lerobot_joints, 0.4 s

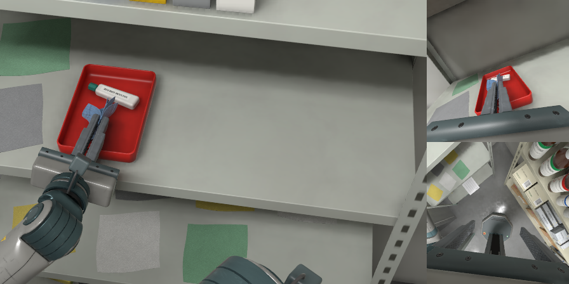R joints 115 12 -85 109 -64 91 -82, 440 43 271, 0 0 -100, 0 -100 0, 128. L joints 3 31 9 115 -22 -66 36, 611 627 46, 69 69 -23, 66 -73 -21, 5. Torso joints 793. Camera 305 -107 997, 37 49 -79, 80 -59 1
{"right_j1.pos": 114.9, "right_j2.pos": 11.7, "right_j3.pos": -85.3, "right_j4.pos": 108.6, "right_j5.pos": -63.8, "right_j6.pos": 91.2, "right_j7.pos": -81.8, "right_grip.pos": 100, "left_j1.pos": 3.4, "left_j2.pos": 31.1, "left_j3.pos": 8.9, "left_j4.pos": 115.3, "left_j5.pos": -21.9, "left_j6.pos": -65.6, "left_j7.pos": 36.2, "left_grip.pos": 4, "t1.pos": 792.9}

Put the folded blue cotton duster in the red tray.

{"right_j1.pos": 115.0, "right_j2.pos": 11.8, "right_j3.pos": -85.3, "right_j4.pos": 108.7, "right_j5.pos": -63.8, "right_j6.pos": 91.2, "right_j7.pos": -81.8, "right_grip.pos": 100, "left_j1.pos": 7.3, "left_j2.pos": 29.6, "left_j3.pos": 7.8, "left_j4.pos": 115.8, "left_j5.pos": -20.8, "left_j6.pos": -70.6, "left_j7.pos": 35.2, "left_grip.pos": 42, "t1.pos": 792.9}
